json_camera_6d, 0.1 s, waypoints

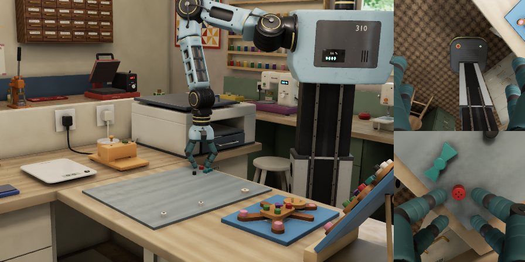R 13 108 1574, -2 98 20, -99 1 -10, 25, tips 18 -21 131, 19 21 131, -19 21 131, -19 -21 131. L 566 -177 1160, -2 98 21, -100 -3 3, 112, tips 19 66 131, 19 -66 131, -19 -66 131, -19 66 131. Base. Camera 455, 2 -98 -21
{"right": {"position": [0.013, 0.108, 1.574], "rotation": [0.099, 0.203, -0.974, -0.995, 0.005, -0.100], "gripper": 0.025, "thumb": [0.018, -0.021, 0.131], "index": [0.019, 0.021, 0.131], "middle": [-0.019, 0.021, 0.131], "ring": [-0.019, -0.021, 0.131]}, "left": {"position": [0.566, -0.177, 1.160], "rotation": [-0.033, 0.207, -0.978, -0.999, -0.026, 0.029], "gripper": 0.112, "thumb": [0.019, 0.066, 0.131], "index": [0.019, -0.066, 0.131], "middle": [-0.019, -0.066, 0.131], "ring": [-0.019, 0.066, 0.131]}, "base": [0.000, 0.000, 0.000]}

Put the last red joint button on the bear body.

{"right": {"position": [0.013, 0.109, 1.575], "rotation": [0.099, 0.214, -0.972, -0.995, -0.001, -0.102], "gripper": 0.025, "thumb": [0.018, -0.021, 0.131], "index": [0.019, 0.021, 0.131], "middle": [-0.019, 0.021, 0.131], "ring": [-0.019, -0.021, 0.131]}, "left": {"position": [0.566, -0.176, 1.161], "rotation": [-0.033, 0.207, -0.978, -0.999, -0.026, 0.029], "gripper": 0.112, "thumb": [0.019, 0.066, 0.131], "index": [0.019, -0.066, 0.131], "middle": [-0.019, -0.066, 0.131], "ring": [-0.019, 0.066, 0.131]}, "base": [0.000, 0.000, 0.000]}
